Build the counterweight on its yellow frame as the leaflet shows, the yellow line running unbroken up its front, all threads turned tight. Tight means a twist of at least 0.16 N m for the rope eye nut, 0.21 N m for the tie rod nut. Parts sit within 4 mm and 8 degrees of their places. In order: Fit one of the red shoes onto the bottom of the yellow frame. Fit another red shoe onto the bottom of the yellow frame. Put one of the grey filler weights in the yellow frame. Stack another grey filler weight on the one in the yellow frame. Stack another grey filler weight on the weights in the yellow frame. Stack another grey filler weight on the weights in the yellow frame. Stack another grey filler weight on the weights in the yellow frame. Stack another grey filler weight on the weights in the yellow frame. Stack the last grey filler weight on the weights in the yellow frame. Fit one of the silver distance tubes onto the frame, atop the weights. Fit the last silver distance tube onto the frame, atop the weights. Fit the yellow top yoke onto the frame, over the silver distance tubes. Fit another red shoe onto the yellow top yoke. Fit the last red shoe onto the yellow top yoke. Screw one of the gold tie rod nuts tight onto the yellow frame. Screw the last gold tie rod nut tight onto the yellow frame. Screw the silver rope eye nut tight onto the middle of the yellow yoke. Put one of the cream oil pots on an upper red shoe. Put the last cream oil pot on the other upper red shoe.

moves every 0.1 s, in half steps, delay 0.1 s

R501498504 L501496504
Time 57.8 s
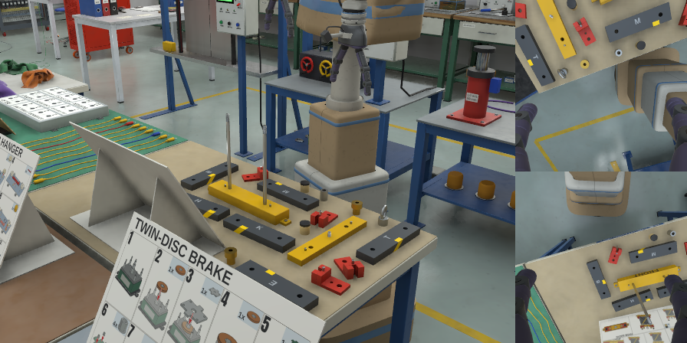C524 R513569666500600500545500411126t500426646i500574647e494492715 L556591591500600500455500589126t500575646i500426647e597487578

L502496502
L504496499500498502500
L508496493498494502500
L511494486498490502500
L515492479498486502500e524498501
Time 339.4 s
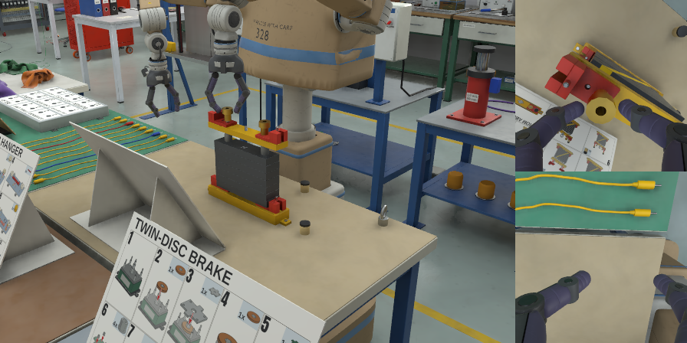C524 R415642696500600500571500571064t500481646i500562647e405545741 L477611604500600500600500504034t500526646i500475646e527524590

L502498500500428500500
hold
L504498501500496502500
hold
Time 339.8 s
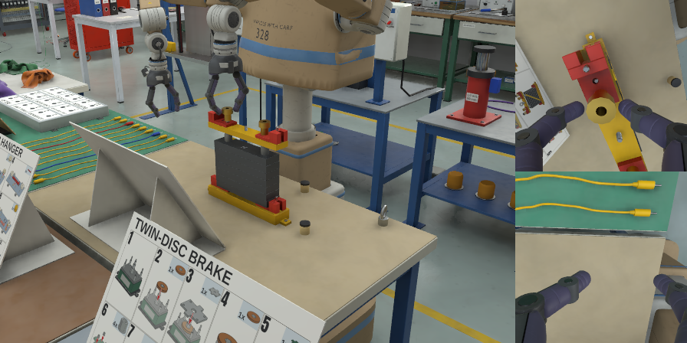C524 R415642696500600500571500571064t500481646i500562647e405545741 L477611604500600500589500545034t500526646i500475646e527524590

hold
L504498501500500500500t500495500i500505500
L504498501500498500500t500498500i500503500
Lt500489497i500517495
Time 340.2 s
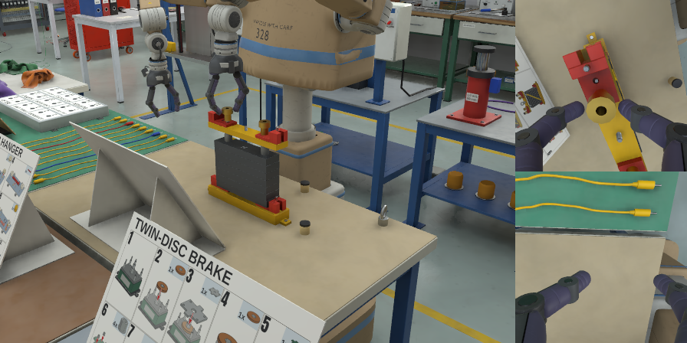C524 R415642696500600500571500571064t500481646i500562647e405545741 L477611604500600500589500545030t500523646i500477646e527524589

L504498501500498500500t500496500i500504500
Lt500500501i500501500
L504496501500506500500t500489497i500517494
L504498501500530500500t500478490i500533483
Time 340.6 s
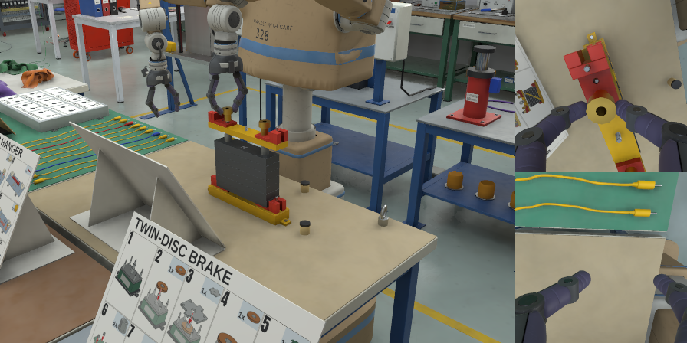C524 R415642696500600500571500571064t500481646i500562647e405545741 L477611604500600500589500546025t500521646i500480646e527524589

L504498501500560500500t500472486i500540477
L504498501500588500500t500474486
L504496501500606500500t500473486i500540477e499478516
L504496501500614500500
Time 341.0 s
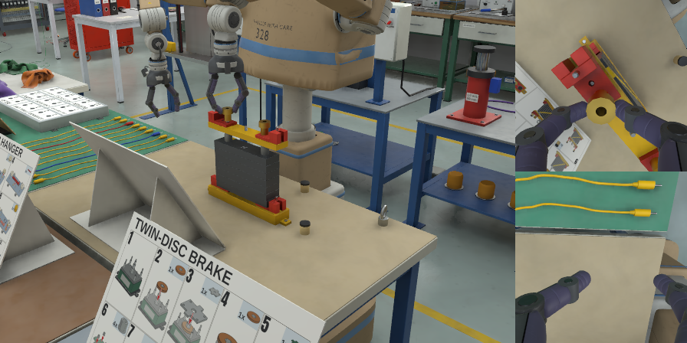C524 R415642696500600500571500571064t500481646i500562647e405545741 L477611604500600500600500499021t500519645i500481645e528521591

L504496501500616500500t500473487
L504496501500616500500
L504496501500618500500e499478522
L504496501500618500500
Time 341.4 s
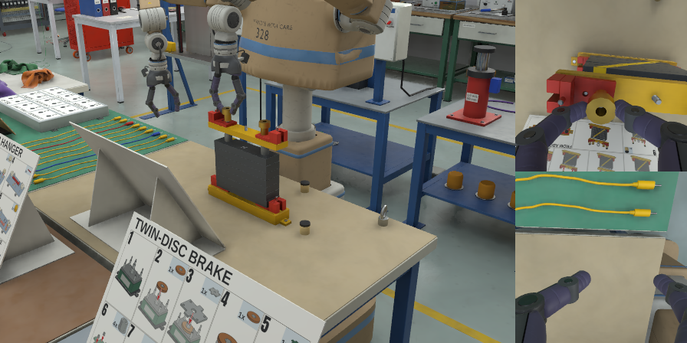C524 R415642696500600500571500571064t500481646i500562647e405545741 L477611604500600500565500424021t500519645i500481645e528517594

L504496501500616500500
L504496501500616500500
L504496501500616502500
L504496501500616502500e496496507
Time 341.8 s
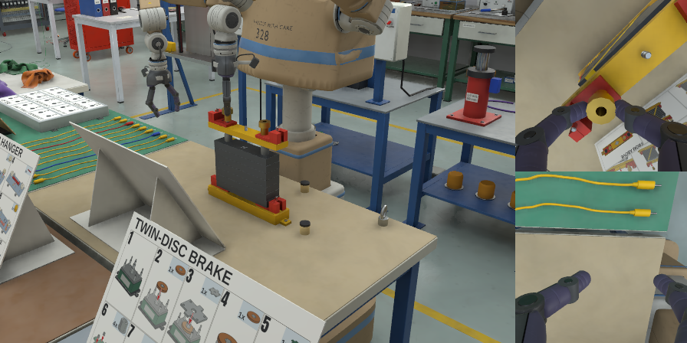C524 R415642696500600500571500571064t500481646i500562647e405545741 L477611604500600500486500401021t500519645i500482645e528513598

L504496499500618500500e495502503
L504496499500614500500e496504499
L504496501498616502500
L504496501500616502500e497500503
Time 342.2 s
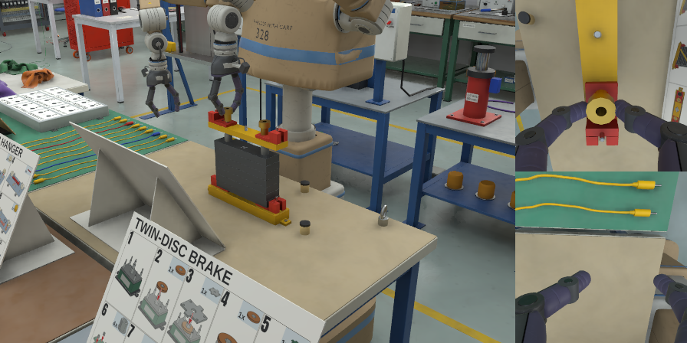C524 R415642696500600500571500571064t500481646i500562647e405545741 L477611604500600500416500445021t500519645i500482645e528513598

L504496499500618500500e497508497
L504496499500618500500e497508495
L504496501500616502500
L504496501500616502500e497500503
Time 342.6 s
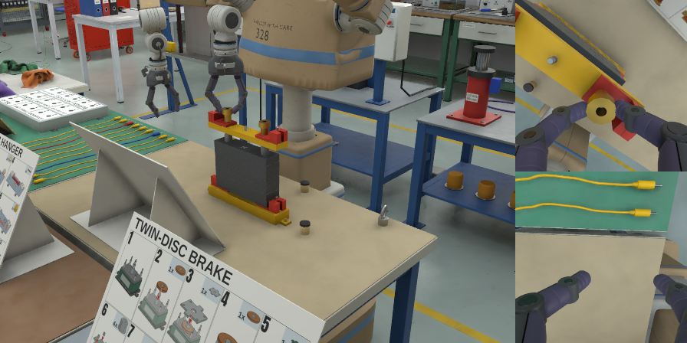C524 R415642696500600500571500571064t500481646i500562647e405545741 L477611604500600500404500527021t500519645i500482645e528513598

L504496501500618500500e496504501
L504496499500616500500e496504499
L504496501500620500500e496504499
L504496501500620500500e498504500
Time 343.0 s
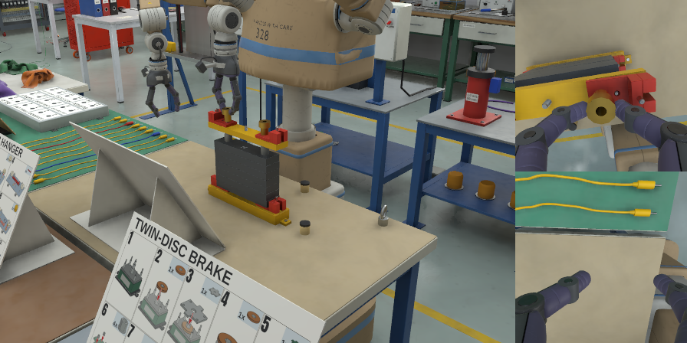C524 R415642696500600500571500571064t500481646i500562647e405545741 L477611604500600500457500590021t500519645i500482645e528513598

L504496501500618500500e498502502
L504496501500616500500
L504496501500610500500
L504496501500568500500
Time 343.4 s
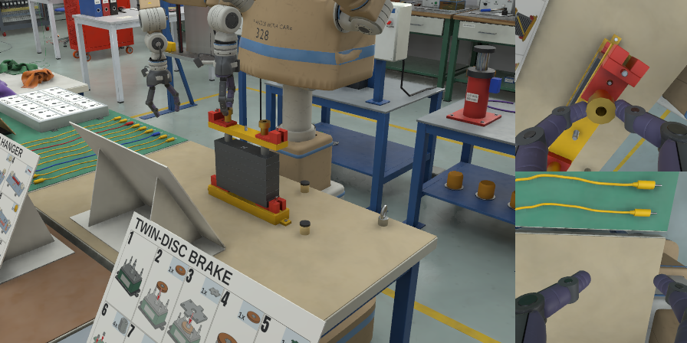C524 R415642696500600500571500571064t500481646i500562647e405545741 L477611604500600500539500592021t500519645i500482645e528512600

L504496501502530500500
hold
hold
hold
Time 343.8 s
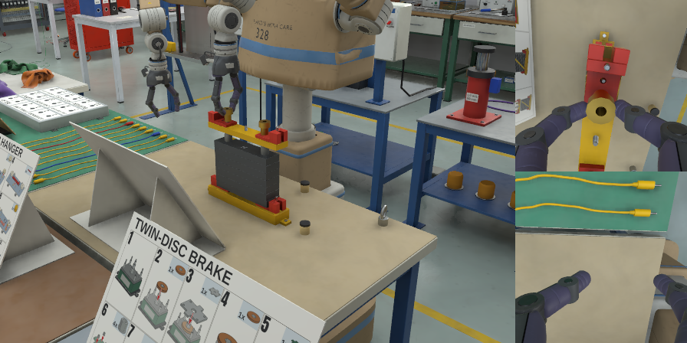C524 R415642696500600500571500571064t500481646i500562647e405545741 L477611604500600500558500581021t500519645i500482645e528511600

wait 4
Lt500486494i500522491
Lt500501500i500501500
L504494501500502500500t500502500i500498500
L504496501500498500500t500503500i500497500
L504498501500474500500
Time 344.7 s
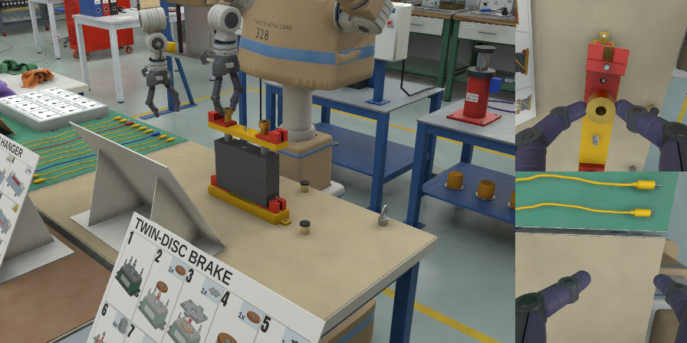C524 R415642696500600500571500571064t500481646i500562647e405545741 L477611605500600500558500581027t500522645i500478646e528511600

L504498501500442500500
L504498501500412502500
L504498499500392502500
L504498499500384500500
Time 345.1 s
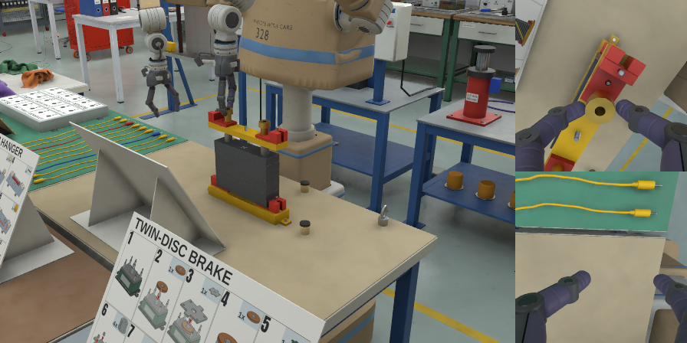C524 R415642696500600500571500571064t500481646i500562647e405545741 L477611605500600500504500600029t500523645i500477646e528514597

L502496500500382500500
L504498501500382500500t500501500i500499500
L504498501500382500500i500498500
L504498501500382500500t500502501
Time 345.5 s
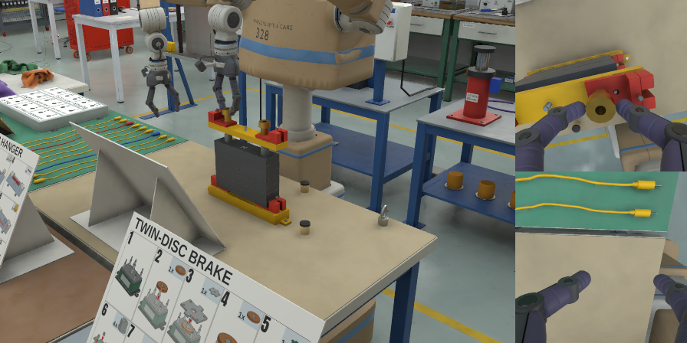C524 R415642696500600500571500571064t500481646i500562647e405545741 L477611605500600500427500569031t500524645i500476646e528518593

L504498501500382500500
L504498501500384500500
L504498501500384500500e493518494
L504498501500382500500
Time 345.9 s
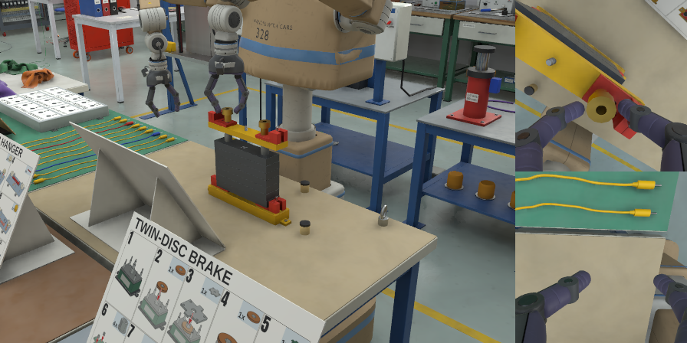C524 R415642696500600500571500571064t500481646i500562647e405545741 L477611605500600500400500500033t500525646i500475646e528522590

L504498501500382500500e496508501
L504498501500382500500e497500505
L504498501500384500500e497500503
L504498501500382500500e497500503
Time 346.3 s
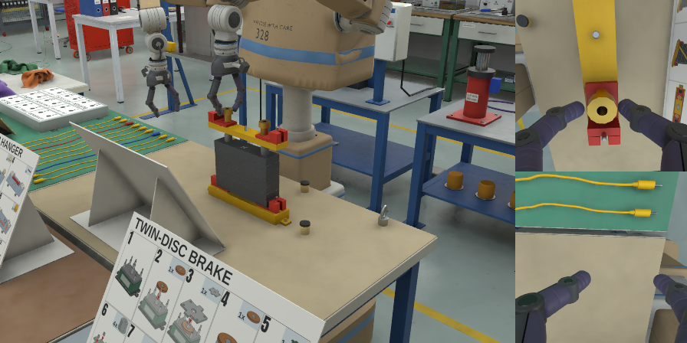C524 R415642696500600500571500571064t500481646i500562647e405545741 L477611605500600500443500418033t500525646i500475646e527523590

L502498498502382500500e496504501
L502498498500382500500e497500503
L504498501500384500500
L504498501500384500500e498502502
